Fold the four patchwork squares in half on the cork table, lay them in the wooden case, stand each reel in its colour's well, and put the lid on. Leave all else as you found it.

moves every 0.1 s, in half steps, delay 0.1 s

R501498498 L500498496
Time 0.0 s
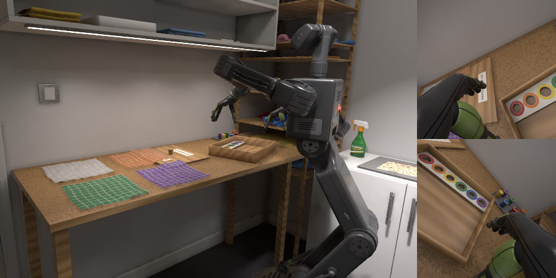C512 R605577687500600499413501549096t515488623i521606624m504606625r487607622l472604602e688570660 L528561644501600500587499451096t515512623i521394624m504394625r487393622l472396602e523494561

L496496483
L486494465500498500500
R500496496 L474490441
L466486419500496500500
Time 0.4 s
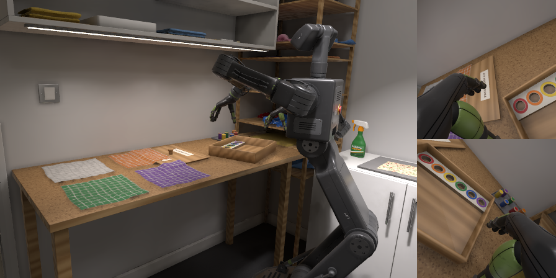C512 R605577687500600499413501549096t515488623i521606624m504606625r487607622l472604602e688570660 L526561639501600500588499452096t515512623i521394624m504394625r487393622l472396602e521494558

L462486410
L461486409500496500500
L462486410500496500500
L462486410500496500500
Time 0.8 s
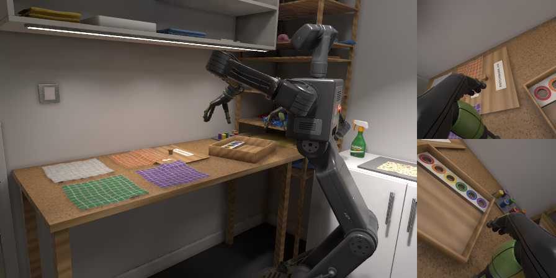C512 R605577687500600499413501548096t515488623i521606624m504606625r487607622l472604602e688570660 L517558620500600501589500455096t515512623i521394624m504394625r487393622l472396602e515491539

L461486412
L461486412500496500500
L461488409e506502404
L461488409497496501500
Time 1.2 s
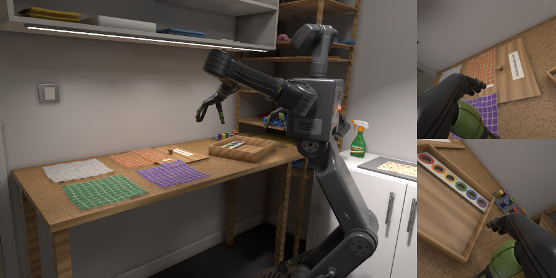C512 R605577687500600499413501549096t515488623i521606624m504606625r487607622l472604602e688570660 L508555601500600501590500457096t515512623i521394624m504394625r487393622l472396602e513492518

L462486410498496499500
L463486408500496500500
L462488410500496500500
L462488410500496500500
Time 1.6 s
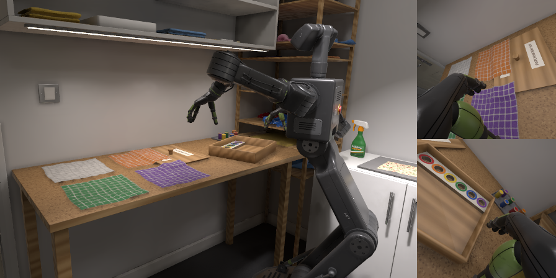C512 R605577687500600499413501549096t515488623i521606624m504606625r487607622l472604602e688570659 L500553581500600501591500460096t515512623i521394624m504394625r487393622l472396602e517495496

L462486410500496500500e538524418
L461486412499496502500
L461486412499496502500
L461488412498496499500
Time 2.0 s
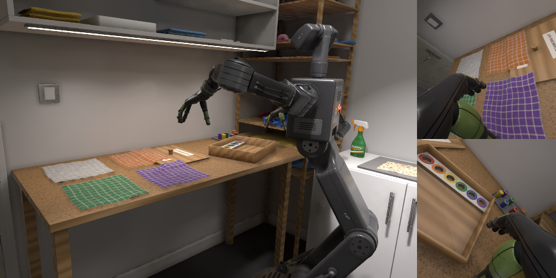C512 R605577686500600499413501549096t515488623i521606624m504606625r487607622l472604602e688570659 L491550562500600501593500462096t515512623i521394624m504394625r487393622l472396602e525501477

L461488412498496499500
L461486412500496500500
L463486413500496500500
L461488412
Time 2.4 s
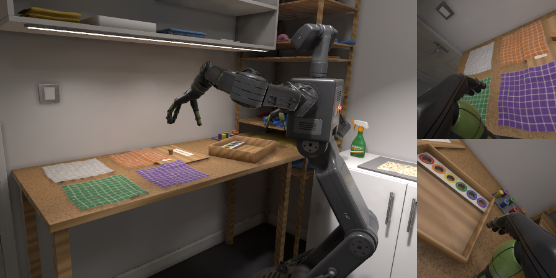C512 R605577686500600499413501549096t515488623i521606624m504606625r487607622l472604602e688570659 L482547542500600501594500465096t515512623i521394624m504394625r487393622l472396602e534510464

L467490425499498502500
L476492445
L488494471500498500500
L495496490
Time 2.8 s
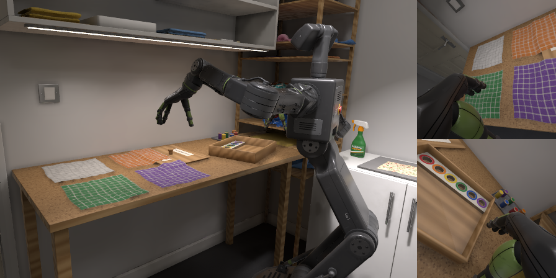C512 R605577686500600499413501549096t515488623i521606624m504606625r487607622l472604602e688570660 L475546527500600501594500466096t515512623i521394624m504394625r487393622l472396602e541516458

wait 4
L502498501
hold
L502496501
hold
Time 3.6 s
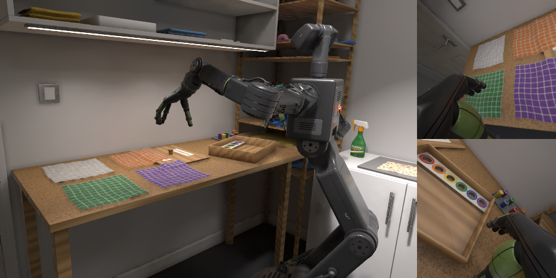C512 R605577686500600499413501549096t515488623i521606624m504606625r487607622l472604602e688569660 L475546527500600501594500467096t515512623i521394624m504394625r487393622l472396602e541517458

L502498501
hold
hold
B500503499
B500507498
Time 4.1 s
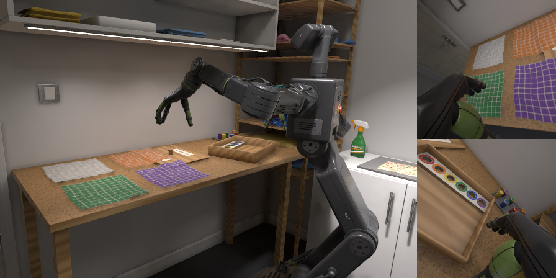C512 R605577686500600499413501549096t515488623i521606624m504606625r487607622l472604602e688569660 L475545527500600501594500467096t515512623i521394624m504394625r487393622l472396602e541517458

B501513497
B501518496
L496502495500500500500 B501522494
B502527493
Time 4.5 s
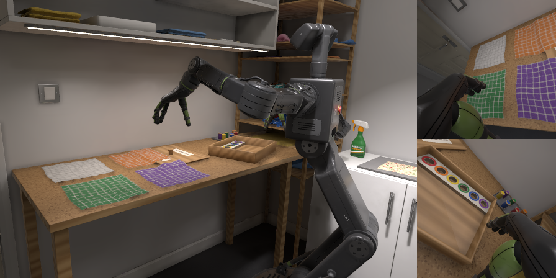C512 R604577683500600499413501549096t515488623i521606624m504606625r487607622l472604602e686569655 L473545524500600500594500466096t515512623i521394624m504394625r487393622l472396602e537517454

B502531493
B502535492
B503539490
B503543489
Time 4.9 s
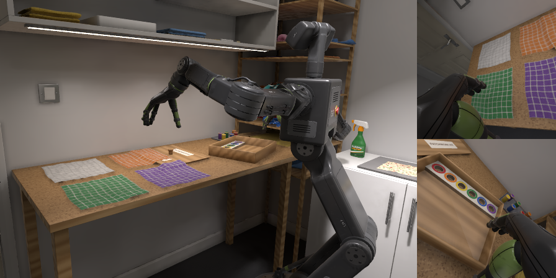C512 R599577672500600499414501551096t515488623i521606624m504606625r487607622l472604602e680570642 L464545516500600500593500464096t515512623i521394624m504394625r487393622l472396602e527517445

B503547488
B503551487
B503554487
B504555487
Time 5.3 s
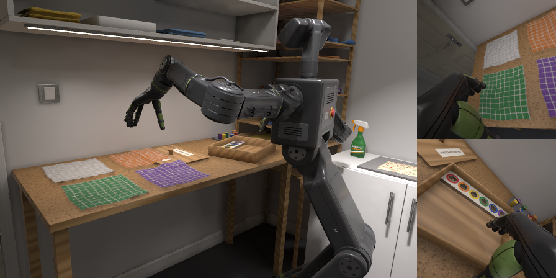C512 R591577655500600499416501554096t515488623i521606624m504606625r487607622l472604602e672570622 L451545505500600500592500460096t515512623i521394624m504394625r487393622l472396602e511517431

B504558486
B504561484
L500498500 B504563484
B504564484
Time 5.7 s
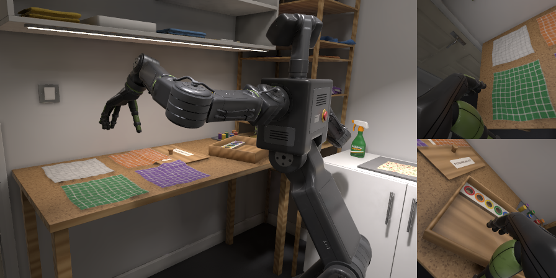C512 R581577635500600499419501558096t515488623i521606624m504606625r487607622l472604602e660570598 L434545491500600500590500456096t515512623i521394624m504394625r487393622l472396602e491517415

B505565484
B505566483
B504566484
B504566484
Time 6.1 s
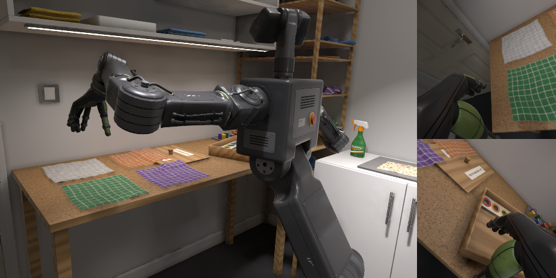C512 R568577612500600499422501562096t515488623i521606624m504606625r487607622l472604602e646570573 L415545476500600500588500452096t515512623i521394624m504394625r487393622l472396602e468517397

B505566483
B505566483
B504565484
B504562485
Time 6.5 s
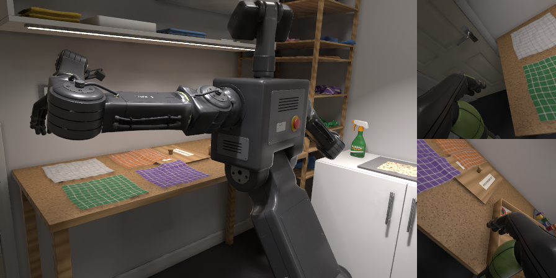C512 R555577591500600499425501566096t515488623i521606624m504606625r487607622l472604602e630570547 L394545463500600500585500448096t515512623i521394624m504394625r487393622l472396602e443517381

B504560485
B504559485
B504556486
B504553487
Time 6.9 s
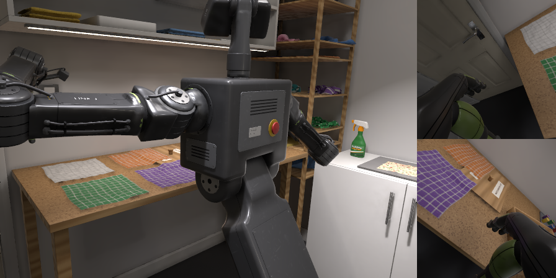C512 R541577571500600499428501570096t515488623i521606624m504606625r487607622l472604602e614570524 L374545451500600500583500444096t515512623i521394624m504394625r487393622l472396602e420517367

B503550488
B503548488
B503543489
B503540490
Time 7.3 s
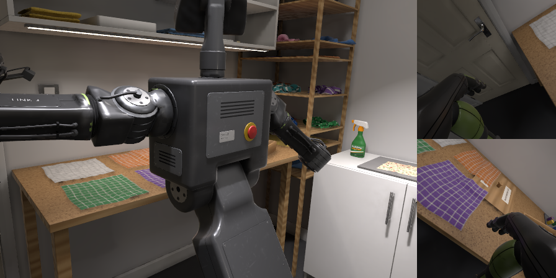C512 R528577555500600499431501572096t515488623i521606624m504606625r487607622l472604602e600570505 L357546441500600500580500440096t515512623i521394624m504394625r487393622l472396602e400517356

B502536491
B502531492
B501526493
B501522495
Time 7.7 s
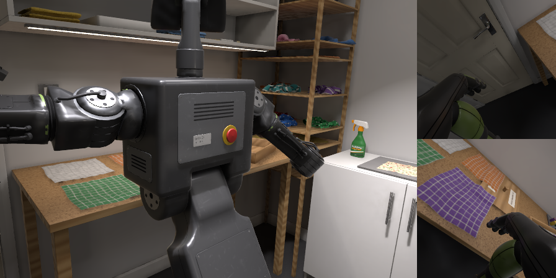C512 R519577544500600499433501574096t515488623i521606624m504606625r487607622l472604602e589570492 L345546435500600500579500438096t515512623i521394624m504394625r487393622l472396602e385516349

B501518496
B501513497
B500508498
hold
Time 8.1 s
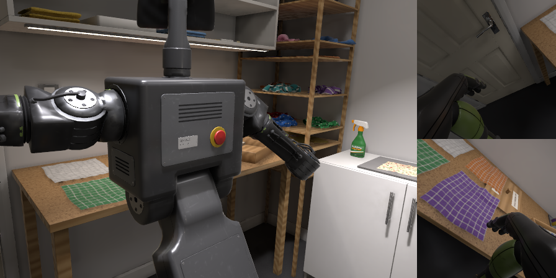C512 R515577539500600499434501575096t515488623i521606624m504606625r487607622l472604602e584570486 L339545432500600500578500437096t515512623i521394624m504394625r487393622l472396602e377516345

hold
hold
hold
hold
